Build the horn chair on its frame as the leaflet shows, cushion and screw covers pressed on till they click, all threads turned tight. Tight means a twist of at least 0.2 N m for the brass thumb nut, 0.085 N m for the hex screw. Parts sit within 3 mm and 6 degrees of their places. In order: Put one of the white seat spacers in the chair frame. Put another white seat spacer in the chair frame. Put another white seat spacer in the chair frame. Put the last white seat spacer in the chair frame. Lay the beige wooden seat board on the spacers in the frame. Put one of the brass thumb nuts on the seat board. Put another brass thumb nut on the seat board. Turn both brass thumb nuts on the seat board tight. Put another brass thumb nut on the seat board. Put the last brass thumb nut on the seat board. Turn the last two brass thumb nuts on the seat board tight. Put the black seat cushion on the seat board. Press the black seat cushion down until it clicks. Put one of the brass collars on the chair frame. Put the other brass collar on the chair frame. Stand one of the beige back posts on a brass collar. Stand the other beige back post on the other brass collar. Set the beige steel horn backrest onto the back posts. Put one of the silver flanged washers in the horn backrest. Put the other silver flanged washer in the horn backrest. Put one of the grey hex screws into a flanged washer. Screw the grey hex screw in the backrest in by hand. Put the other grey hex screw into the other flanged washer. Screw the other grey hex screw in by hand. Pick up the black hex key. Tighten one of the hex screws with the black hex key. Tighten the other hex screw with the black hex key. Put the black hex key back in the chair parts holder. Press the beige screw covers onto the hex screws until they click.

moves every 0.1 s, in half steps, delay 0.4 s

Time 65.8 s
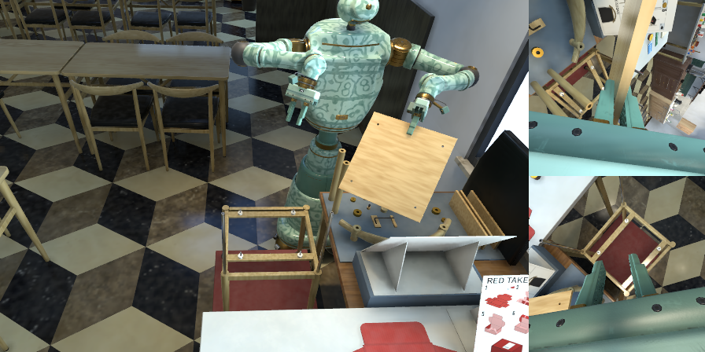C541 R534681538473587459416500555033e482641594 L647695547461567437465426443009e723667626

B492448510
B492446510
B492446511
B492446511
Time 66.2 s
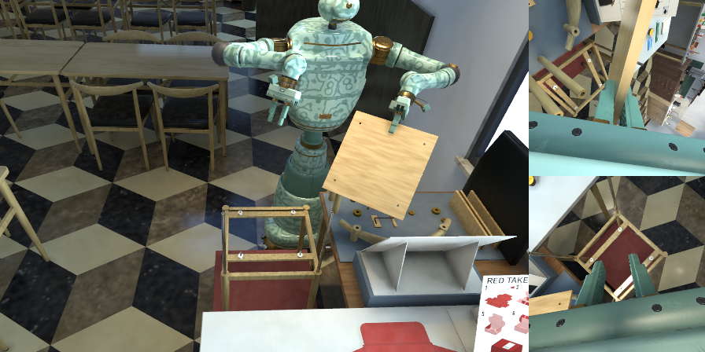C541 R516681537474587458415500552033e463641591 L629695549463567436466426442009e703667630

B492445511
B492445512
B492446511
B492445511
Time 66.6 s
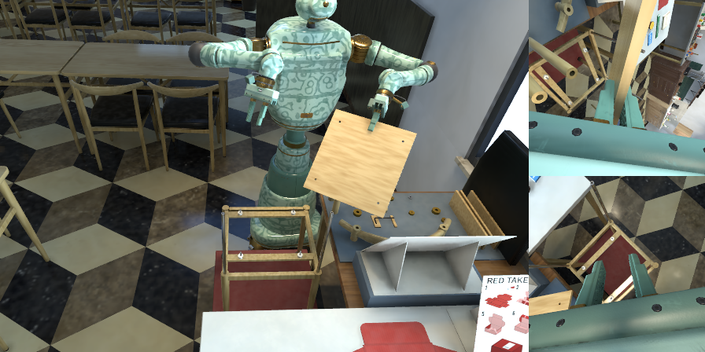C541 R496681535475587457413500550033e442641588 L609695551465567434468426441009e680667634

B493446511
B493448511
B492448510
B492450510
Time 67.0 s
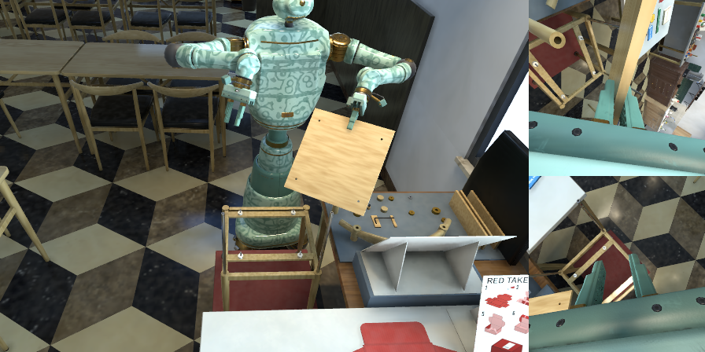C541 R477681532477587456412500547033e420641583 L589695552467567433470426440009e657667638

B493452510
B494453510
B494455509
B494458508
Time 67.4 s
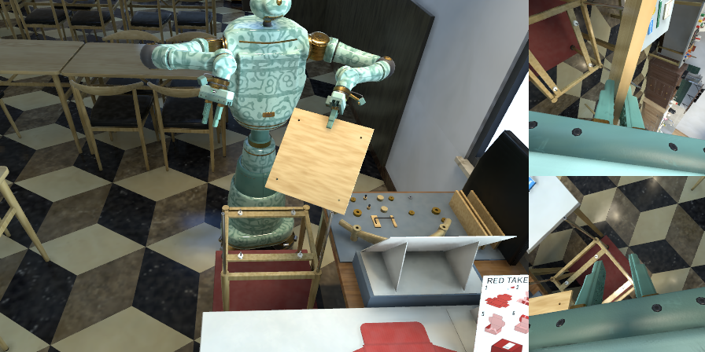C541 R458681529478587455410500544033e400641578 L570695552469567432472426439009e635667640

B494460508
B494463508
B495466507
B496469506
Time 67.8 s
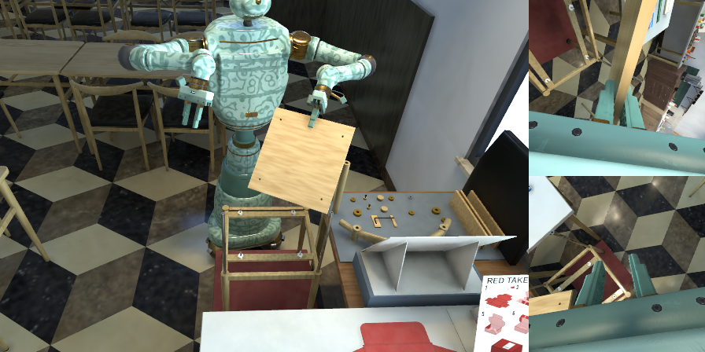C541 R442681525480587455409500541033e383641573 L553695552471567431474426438009e616667642

B496472506
B496475505
B496479504
B497483504
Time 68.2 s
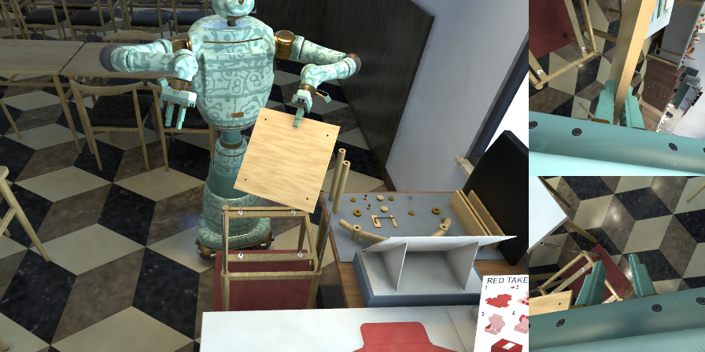C541 R429681523481587454408500539033e370641569 L539695552473567431475426438009e602667643

B498486503
B499489502
B499493501
hold
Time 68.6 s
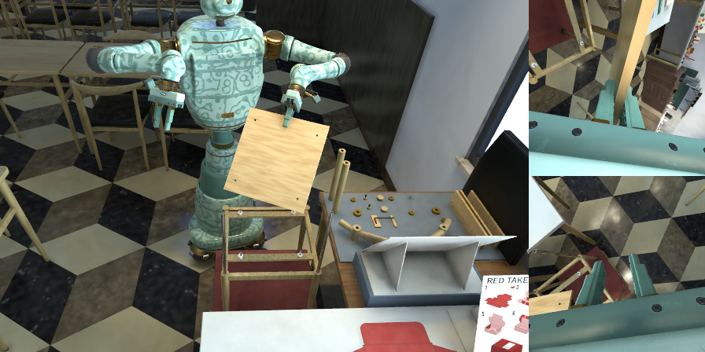C541 R421681521481587454407500538033e362641567 L531695551474567430476426437009e592667643

hold
hold
hold
hold
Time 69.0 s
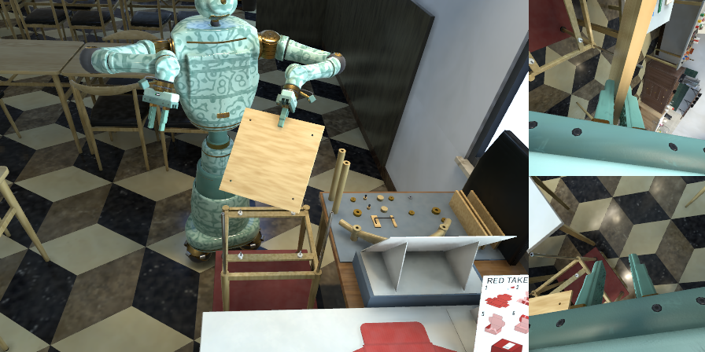C541 R417681520482587454407500537033e359641566 L527695551474567430477426437009e589667643

hold
hold
hold
hold
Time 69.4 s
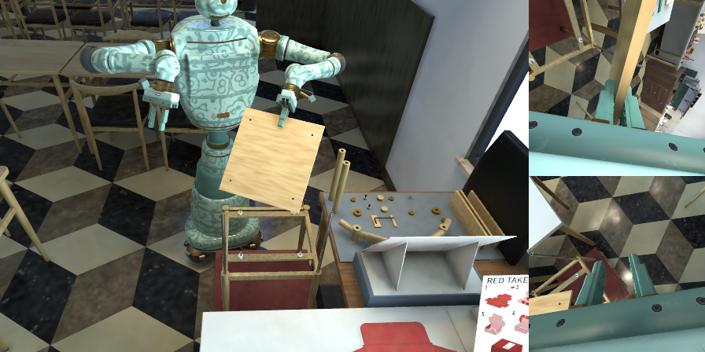C541 R418681520481587454407500537033e359641566 L528695551474567430477426437009e589667643

hold
L500496502
R500506502e500508498 L500504502e500510500
R500520502e500522498 L500518502e498528498
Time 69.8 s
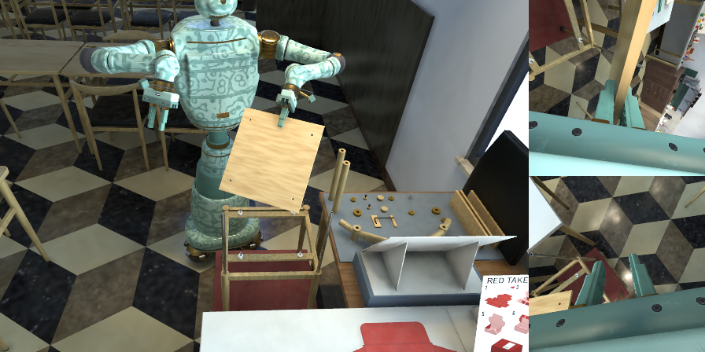C541 R418681520481587454407500537033e359641566 L527695551474567430477426437009e589667643

R500538500e499538496 L500532502e501550496
R500548500e499548494 L500544500e501562496
R500556500e499554492 L498554500e501566496
R498554500e499552494 L498552502e501562496
R498550502e499548494 L500544502e503558496
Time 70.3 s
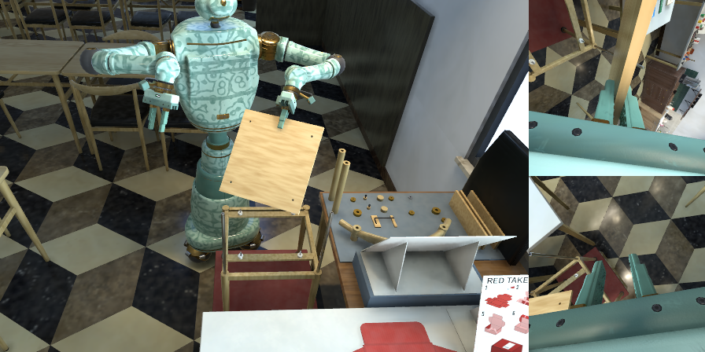C541 R418684520481587454407500537033e359646565 L528698551475567430477426437009e589673643

R499544504e499546494 L502540502e503554496
R499538504e499542494 L500532502e503552494
R500524502e499532496 L497520504e501542494
R499506504 L498502502e498524498
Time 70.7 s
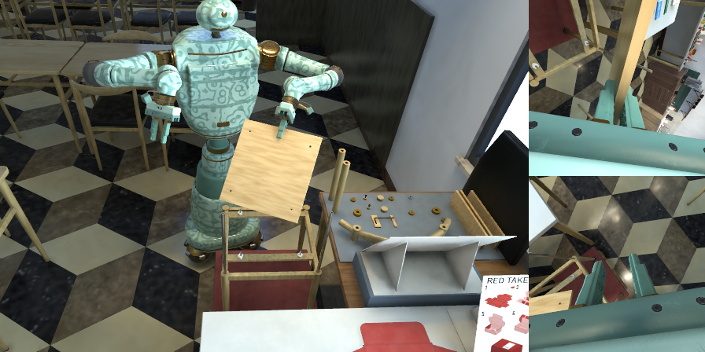C541 R418696520481587454407500537033e358657564 L527711551474567430477426437009e590686642

hold
hold
L499498504
hold
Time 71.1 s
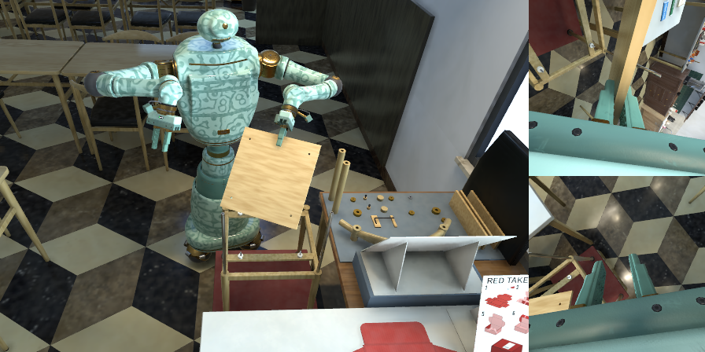C541 R418704520482587454407500537033e358664563 L527718551474567431477426437009e590695641

L500502502
L497526510493498503500
L491554517491494503500
L491582523491492503500
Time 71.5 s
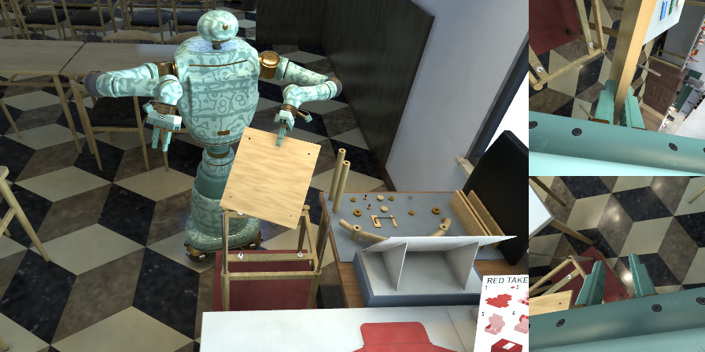C541 R418703520481587454407500537033e358663563 L527717551474567430477426437009e590695641

L488600527489492504500
L488608527487492506500
L488608527485488506500
L491606523483486506500
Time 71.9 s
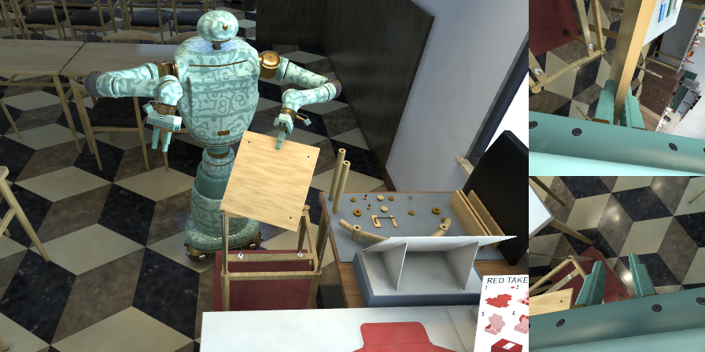C541 R418703520481587454407500537033e358663563 L527726553477563426480423440009e590702645

L489606521479484507500
L491606517473482506500
L494602515469482505500
L494592511465484503500e419584553
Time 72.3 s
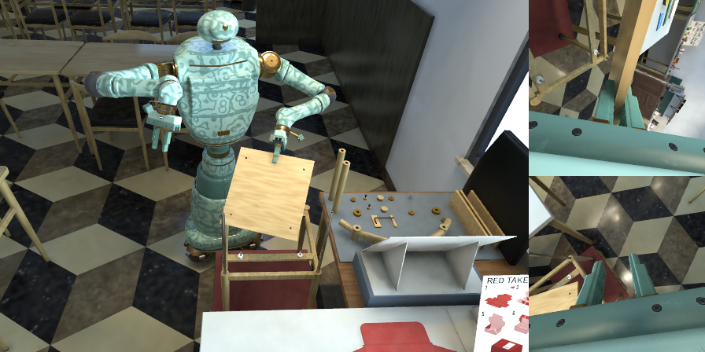C541 R418703520482587454407500537033e358663563 L525750558482554418488416447009e585718655

L497588510467484501500e420572537
L498584502467484501500e426560511
L498582498465484501500e427552487
L496576489466488499500
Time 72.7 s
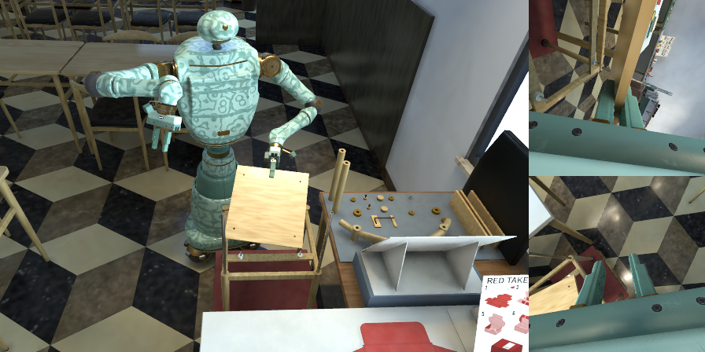C541 R418703520482587454407500537033e358663563 L523772560491533406498406467008e570738668

L494570483470492500500
L495552481480496499500
L496532485
L500516490496500499500
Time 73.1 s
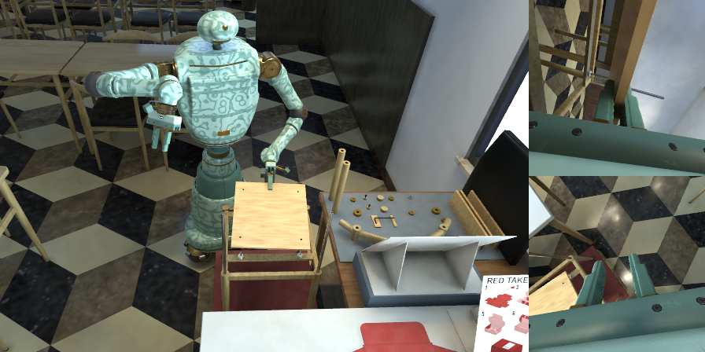C541 R418703520481587454407500537033e358663563 L523791560502510400501400490009e553750666

L499508492
L501504494
hold
L500492500
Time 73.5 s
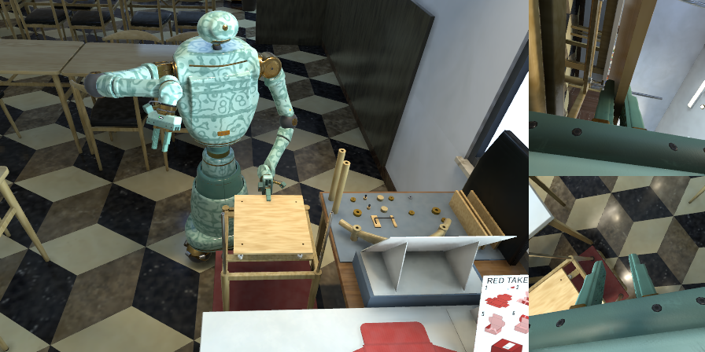C541 R418703520481587454407500537033e358663563 L522802557505501400501400499009e545753658

hold
L500492502492500499500
hold
L498496500
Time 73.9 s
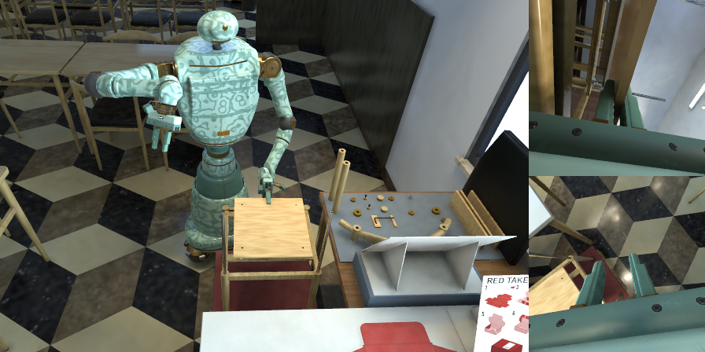C541 R418703520481587454407500537033e358663563 L522804555505501400501400499009e544754657

L497506504494498499500
L493514505492498497500
L491518507
L493514505
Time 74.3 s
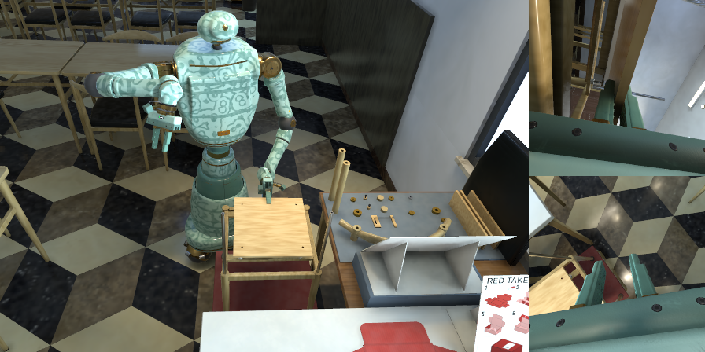C541 R418703520481587454407500537033e358663563 L522803556504500400501400500009e544754656

L497506504
hold
hold
hold
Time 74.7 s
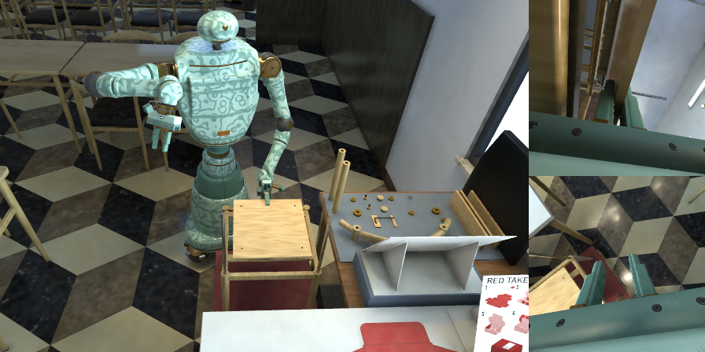C541 R418703520481587454407500537033e358663563 L521808556505499400499400501009e540755654

hold
L500490502
L500488502
hold
L500492500
hold
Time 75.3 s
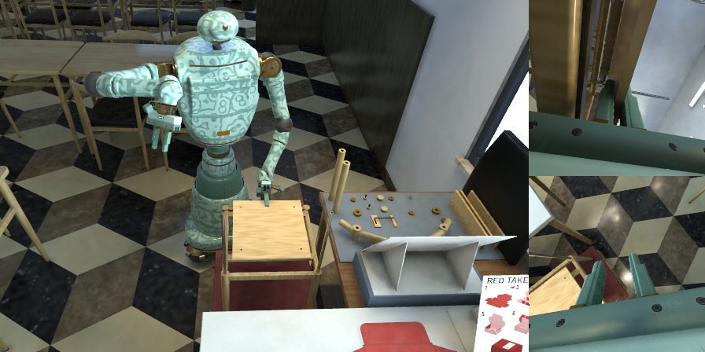C541 R418703520481587454407500537033e358663563 L521808557505499400499400501009e540755654

hold
L500494502
L498498502496500501500
L498502500
L498504500
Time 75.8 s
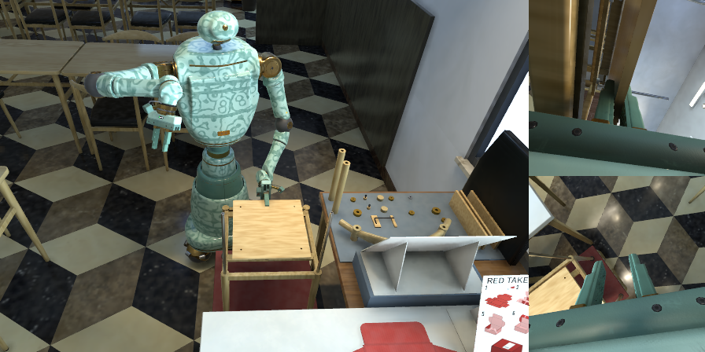C541 R418703520481587454407500537033e358663563 L521808556505499400499400501009e540755655

L500502502
L500504502
L500504502
L500504500
L500504500
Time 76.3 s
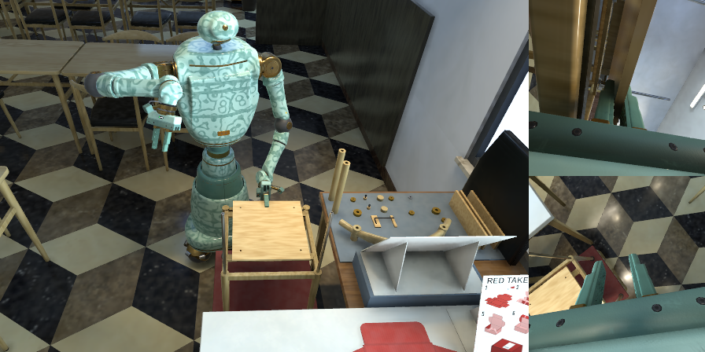C541 R418703520481587454407500537033e358663563 L520810556505500400500400500009e539755653

L500504500
L500504502
L500504502
L500502500
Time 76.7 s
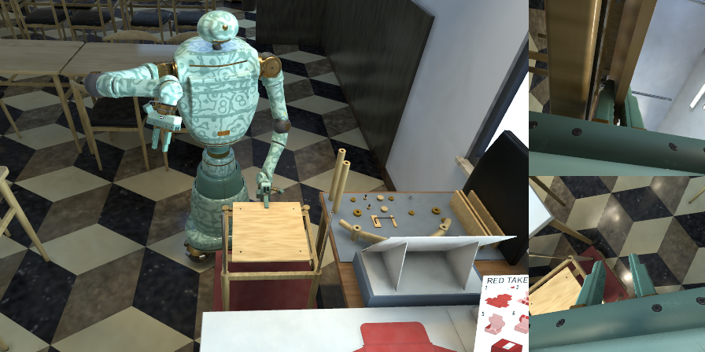C541 R418703520481587454407500537033e358663563 L520812556505500400500400500009e537756652

L500498502
hold
hold
hold
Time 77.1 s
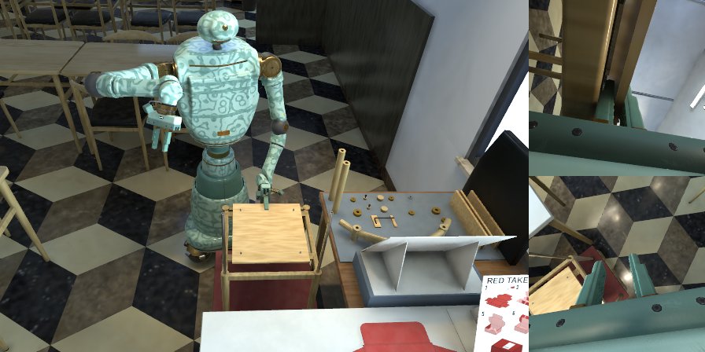C541 R418703520481587454407500537033e358663563 L520814556505500400500400500009e535756650

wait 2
L500494500
L500492500500500500510
L500490500500500500509
L501490506
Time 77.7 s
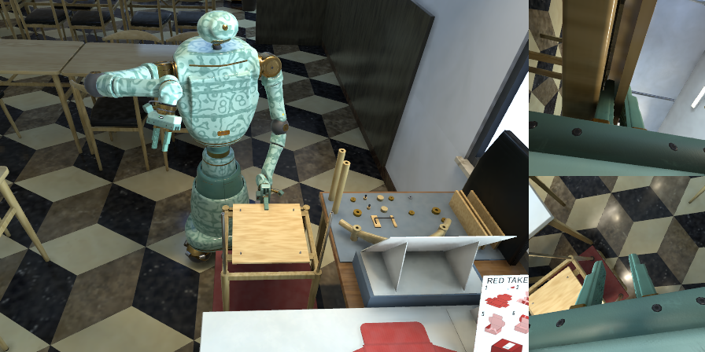C541 R418703520481587454407500537033e358663563 L520814556505500400500400500009e535756650

L500496528
L496498552
L496498564
L496498566
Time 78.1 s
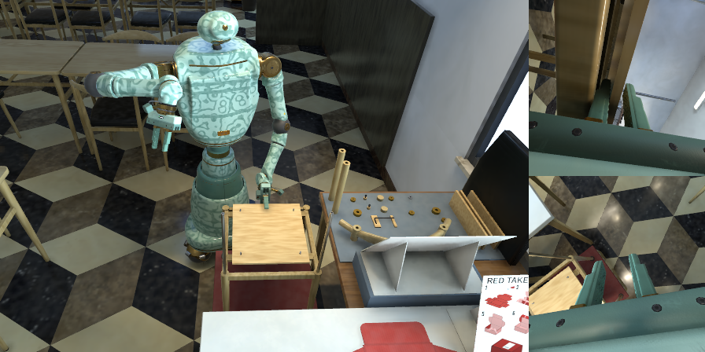C541 R418703520481587454407500537033e358663563 L520813556505502400500400498018e537755652

L496500566
L497500560
L499500536
hold
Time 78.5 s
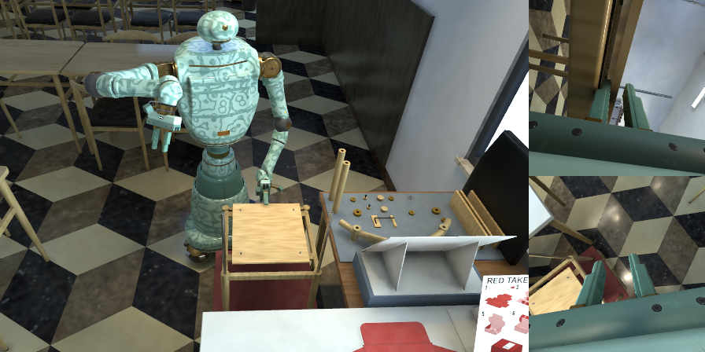C541 R418703520481587454407500537033e358663563 L520813566505501400500400499018e540755661

hold
hold
hold
hold
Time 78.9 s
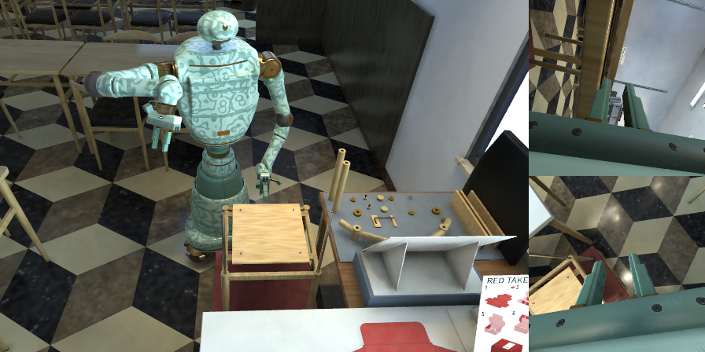C541 R418703520481587454407500537033e358663563 L520813577505501400500400499018e541755667

L500502500
L500504500
hold
hold
R502498502 L500496500
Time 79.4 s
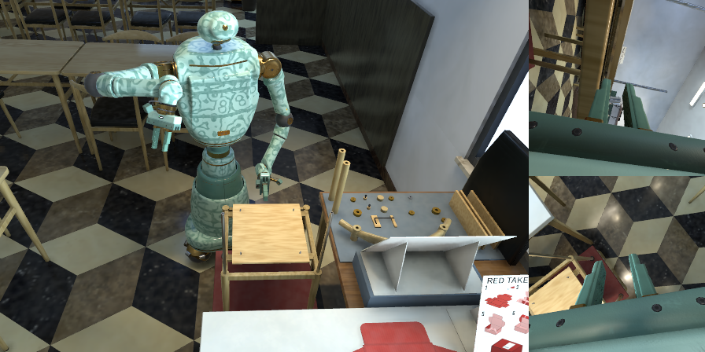C541 R418703520481587454407500537033e358663563 L519813576505501400500400499018e541755667

R510490503500496500500 L499470496504500499500
R519484507500490500506 L497440491509504497521
R536492514500482500500 L496416483521510493500
R552504518500476500500 L494402475530516488500
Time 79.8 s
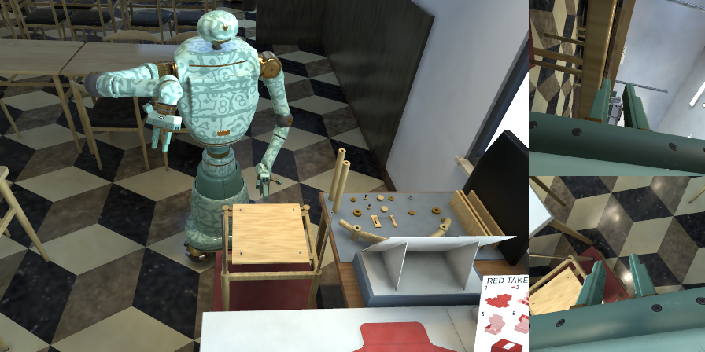C541 R418703520481587454407500537033e358663563 L519813576505501400500400499018e541755667

R556514518500478500500 L488400470530518486500e570456517
R554520518500480500500 L487404468528518488500e566460490
R556524518500482500500 L487404466526518488500e568456464
R556528518500486498500 L487404464526518486500e570450440
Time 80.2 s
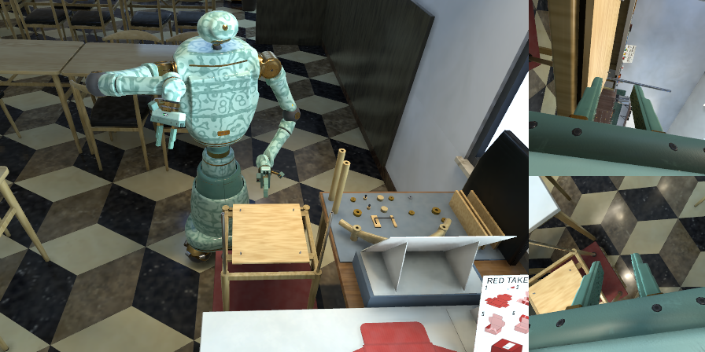C541 R425702523487587452403500525039e361662561 L519797573500516401495401484039e555748675

R558530519500488498500 L490402462527516484500e564446423
R558532521500488500500 L490402462525516483500
R558532521500490500500 L490400460524516485500
R559534523500490498500 L490394456522514485500
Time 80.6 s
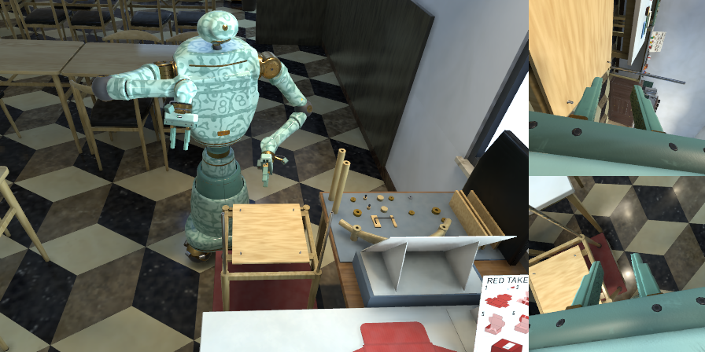C541 R437707527493587451401500513039e369664557 L516776565490536407482408466039e569738668

R559534523500492498500 L490394456518512485500
R557534523500494500500 L491394454516512486500
R556532520498494500500 L491394454514510490500
R550532518 L491394454511508492500
